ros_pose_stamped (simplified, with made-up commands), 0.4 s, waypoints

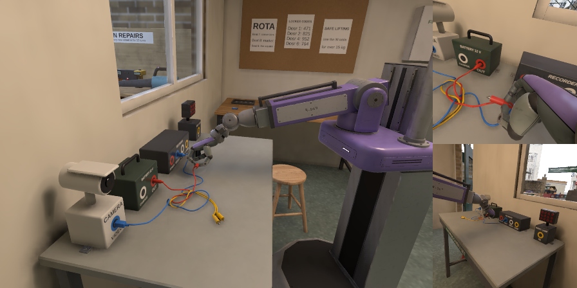R 678 -37 54, 15 43 -89, 94 -34 -1, 0, tips 17 39 104, 20 57 104, 7 33 71, -8 29 64, -17 30 57. Base. Camera 733 864 514, -13 -92 -37, -99 13 3
pose: {position: {x: 0.6783, y: -0.0371, z: 0.0537}, orientation: {x: -0.798, y: -0.556, z: -0.189, w: 0.135}}
gripper: {position: 0.0000}
thumb: {thumb_x: 0.0174, thumb_y: 0.0392, thumb_z: 0.1040}
index: {index_x: 0.0197, index_y: 0.0572, index_z: 0.1036}
middle: {middle_x: 0.0071, middle_y: 0.0326, middle_z: 0.0707}
ring: {ring_x: -0.0077, ring_y: 0.0289, ring_z: 0.0641}
little: {little_x: -0.0173, little_y: 0.0305, little_z: 0.0570}
base: {forward: 0.0000, left: 0.0000, turn_left: 0.000}

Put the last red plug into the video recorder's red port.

pose: {position: {x: 0.6925, y: -0.0485, z: 0.0511}, orientation: {x: -0.910, y: -0.347, z: -0.215, w: 0.081}}
thumb: {thumb_x: 0.0183, thumb_y: 0.0445, thumb_z: 0.1009}
index: {index_x: 0.0203, index_y: 0.0526, index_z: 0.1012}
middle: {middle_x: 0.0071, middle_y: 0.0326, middle_z: 0.0706}
ring: {ring_x: -0.0081, ring_y: 0.0292, ring_z: 0.0634}
little: {little_x: -0.0163, little_y: 0.0306, little_z: 0.0575}
base: {forward: 0.0002, left: -0.0006, turn_left: 0.000}
